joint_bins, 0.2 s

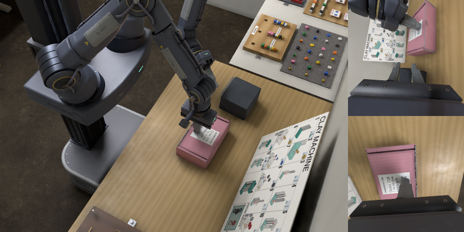R joints -50 67 -50 96 39 44 82, 475 -64 850, 0 0 -100, -100 5 0, 0. L joints 14 51 4 135 -32 -60 -103, 457 94 900, 76 -51 -40, -45 2 -89, 30. Torso joints 542. Base. Camera 704 -685 1896, -26 50 -83, 89 46 0

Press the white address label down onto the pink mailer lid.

128 128 128 128 128 128 128 0 128 128 128 128 128 128 128 71 128 128 128 128
